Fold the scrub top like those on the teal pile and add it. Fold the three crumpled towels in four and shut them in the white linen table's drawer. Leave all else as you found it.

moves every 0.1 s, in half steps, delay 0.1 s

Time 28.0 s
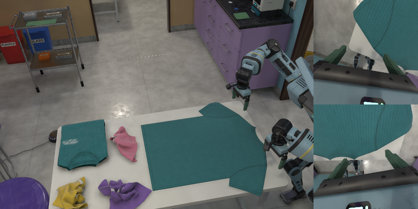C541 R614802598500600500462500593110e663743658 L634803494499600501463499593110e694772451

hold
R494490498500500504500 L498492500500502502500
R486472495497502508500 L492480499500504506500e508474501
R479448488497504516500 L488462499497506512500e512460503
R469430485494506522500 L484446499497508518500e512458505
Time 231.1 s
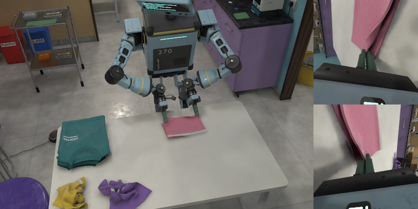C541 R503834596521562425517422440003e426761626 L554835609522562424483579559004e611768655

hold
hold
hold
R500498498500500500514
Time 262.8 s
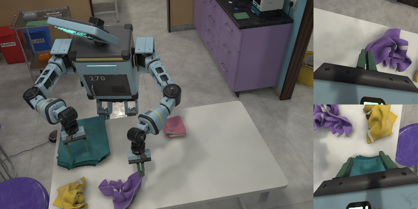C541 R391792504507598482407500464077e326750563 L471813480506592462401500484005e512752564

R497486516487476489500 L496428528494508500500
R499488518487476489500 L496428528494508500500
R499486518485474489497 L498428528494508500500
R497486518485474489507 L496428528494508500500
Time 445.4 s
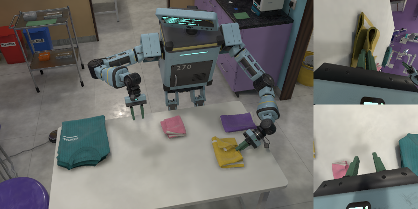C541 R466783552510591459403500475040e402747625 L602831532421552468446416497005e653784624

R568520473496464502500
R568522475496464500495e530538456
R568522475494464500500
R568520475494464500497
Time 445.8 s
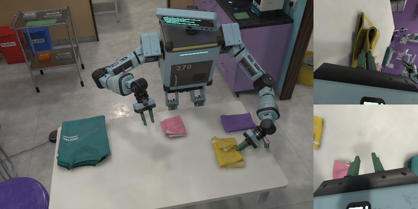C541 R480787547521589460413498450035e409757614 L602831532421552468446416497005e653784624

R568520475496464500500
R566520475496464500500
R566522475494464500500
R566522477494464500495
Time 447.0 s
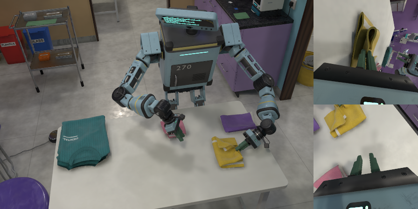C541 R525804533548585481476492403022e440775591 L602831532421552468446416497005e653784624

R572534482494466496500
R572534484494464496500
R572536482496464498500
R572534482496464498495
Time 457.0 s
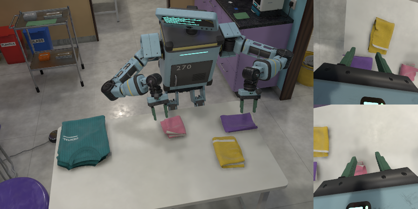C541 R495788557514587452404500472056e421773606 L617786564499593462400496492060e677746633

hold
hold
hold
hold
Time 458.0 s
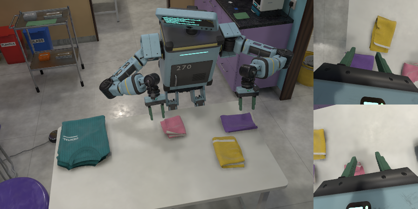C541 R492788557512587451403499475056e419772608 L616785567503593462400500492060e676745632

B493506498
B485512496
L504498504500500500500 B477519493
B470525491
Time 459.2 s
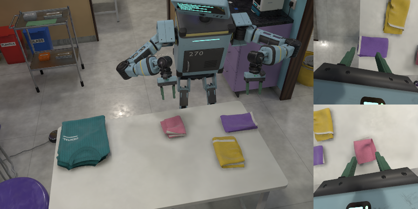C541 R509787601508587451402499483056e439772655 L634785602500593462400500500060e697745661

B478519494
B485513496
B492506498
hold
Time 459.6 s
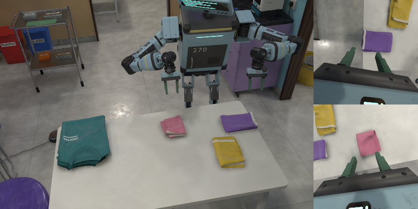C541 R514787612507587450401499484056e446772669 L639785610499593462400500502060e704745669

hold
hold
hold
hold
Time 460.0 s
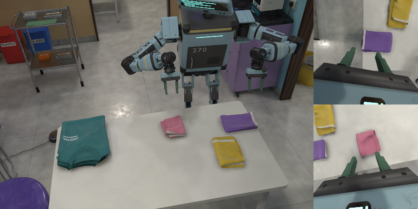C541 R513788611507587451401499484056e446772669 L638785610499593463400500502060e704745669

hold
hold
R478502496500498504500 L506500500
R455502490497496508500 L512500505500500500503
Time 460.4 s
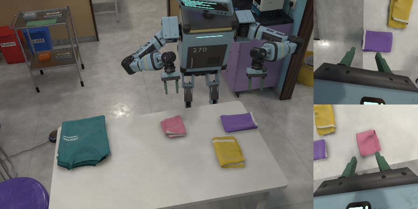C541 R513788612507587451401499484056e446772670 L638785610499593463400500502060e704745669

R429504486495494512500 L517500507
R411504483495492516500 L523500510500500500497
R399504482495492518500 L525500510
R399504480493492517500 L527502510
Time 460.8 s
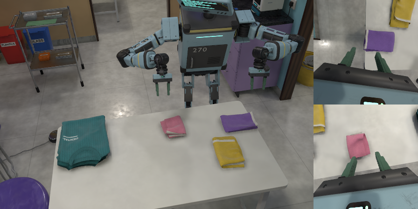C541 R497788608501585448403489479056e438765679 L643785612499593462400500502058e706745673

R401504480493492517500 L527502508
R401504482493492517500 L525500508
R403506488494492520500 L525500508
R406506496492490521500 L527502510500500500503
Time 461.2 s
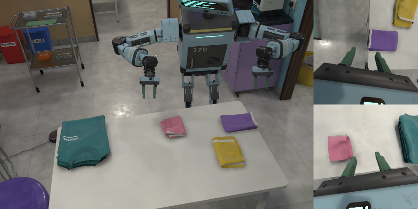C541 R476790603494582443406475475056e430748692 L648785614499593462400500502058e710745678

R416508515490488525500 L527502510
R425512534490486529500 L529500508500500500494
R430514545490486529500 L529500508
R430514545490486529500 L527500508
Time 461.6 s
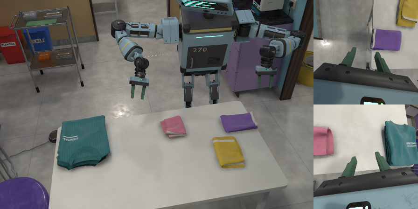C541 R458792607484575436416456469056e429723702 L654785616499593462400500502055e713744684

R430512545490486529500 L525500508
R432514545492486529500 L525500508
R432514545491486531500 L527500510
R432514545489486531500 L529500510
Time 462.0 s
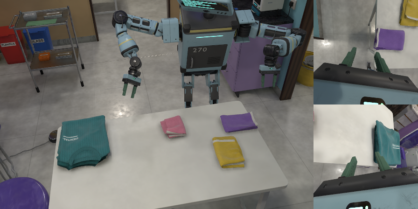C541 R445795615477567430429439465056e432711710 L659785618499593462400500502055e715743690

R438514547489484531500 L527500508
R450518552489484531500 L525498508
R465522557489486531500 L525500508
R479522563489486531500 L523500508
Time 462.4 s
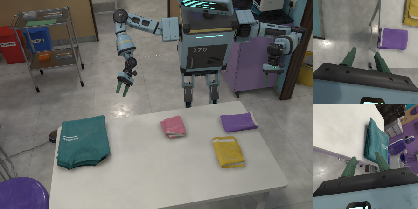C541 R432798625471555421449422464056e432712719 L665785620499593462400500502055e717742697

R487524565489484531500 L523500508
R489524565490484529500 L523500508
R487524563490486529500 L523500508
R487524565489486531500 L521500508
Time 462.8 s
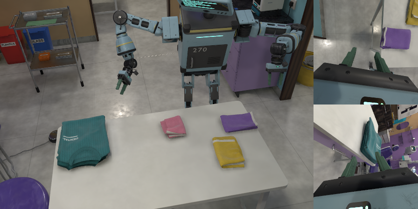C541 R428803639469541414471410467056e432715724 L670785622499593462400500502055e718741702

R489524565491484531500 L523500508
R489522563492484529500 L523500508
R490518551492488523500 L519500508
R493514536493492517500 L512500505
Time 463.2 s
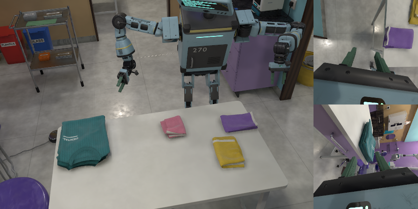C541 R424809654472526408498404474056e431719722 L675785624499593462400500502055e719740707

R497508518 L506500500
R500504506500498504500
hold
R500500500500500500500
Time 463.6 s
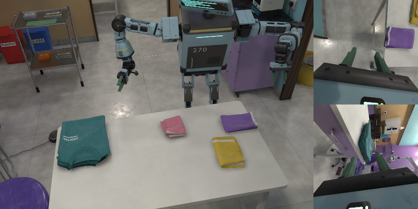C541 R423810657473522406504403476056e430722720 L677785624499593462400500502055e720740708

hold
R500502500 L500498500
R500508500e500504494 Le500502498
R498514500502500500500e501508486 L500498500
R500518500e500512478 Le502518498
R500518500e500516476 L500496500e500520496
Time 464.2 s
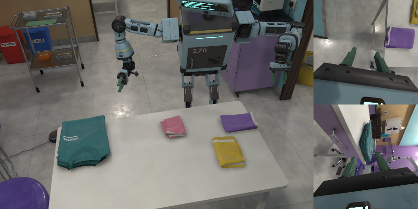C541 R423812657473523406504403475056e430723719 L677785624499593463400500502055e720741708

R500524500e500522476 Le500524494
R500530500e500528476 Le500528494
R500532500e500530476 Le501532492
R500534500e502534474 Le501534490
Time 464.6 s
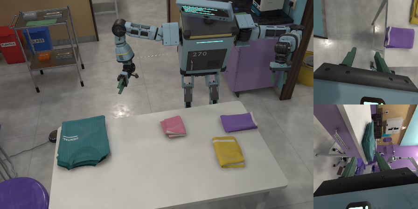C541 R423817658473523406504403475056e430728714 L676785624499593462400500502055e720746707

R500536500e502536476 Le501536488
R500538498e502540476 Le501540486
R500540498e500542476 Le499540484
R500542500e500544478 L500498498e499540482
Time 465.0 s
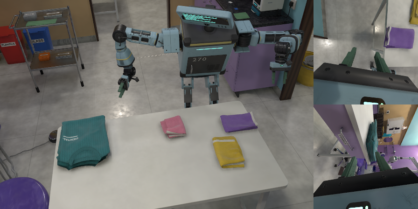C541 R423825658473523407504403475056e430736708 L676785624499593462400500502055e720754705

R500544500e500544480 Le499540482
R500544500e500546480 Le500540480
R500542500e500546480 L500500500e498538480
R500542498e499546482 Le498538480
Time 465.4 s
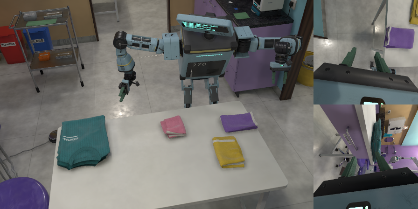C541 R423835658473523407504403475056e430746704 L676784624499593462400500502055e720762702

R500544498e499546484 Le498538478
R500540500e499544484 Le498536476
R500538500e499542484 L500500498e498532478
R500536500e499538486 L500502498e498528478
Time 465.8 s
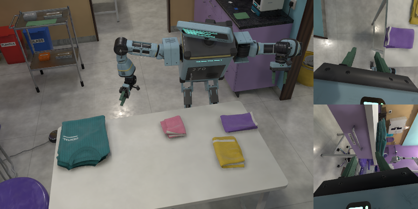C541 R423844658473522406504403476056e430755700 L676784624499593462400500502055e720770697

R500532498e499536488 Le495524482
R500528500e501534488 Le495522484
R500526500e501528488 Le497520484
R500520500498500500500e499524490 L500502500e497518486
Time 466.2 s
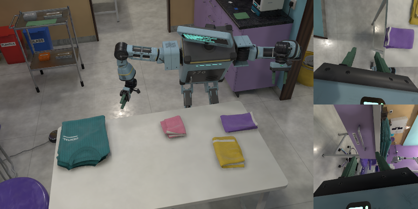C541 R423851657473523407504403475056e430763697 L677785624499593462400500502055e719776693

R500514500e499520492 Le499512490
R500514500e499514492
Re500508494
hold
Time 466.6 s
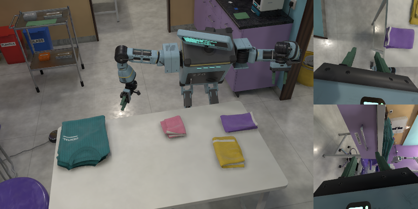C541 R423854657473522406504403476056e430767695 L676785624499593462400500502055e719779691

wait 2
R500502500
hold
R500502494500500500503
R497504484500498500500
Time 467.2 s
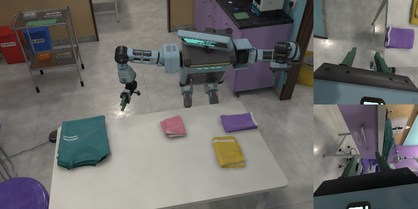C541 R423855657473522406504403476056e430767695 L676785624499593462400500502055e719779690

R497508468500496500493
R494512451498496498500
R493514441498496498496
R493516437
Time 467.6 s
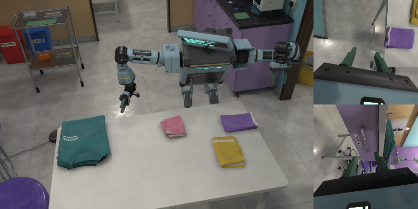C541 R423856652474521406504403477050e430768694 L676785624499593462400500502055e719779690

R493516439500496500497
R491514439500494498500
R491514437498494498497
R493514437498496498500
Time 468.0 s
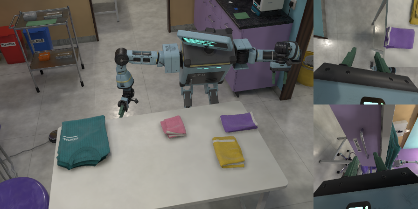C541 R421859637478521405504403478045e429771694 L676785624499593462400500502055e719779690

R495514443
R494510455500498500500
R496508472500496500500
R497504488500498500500
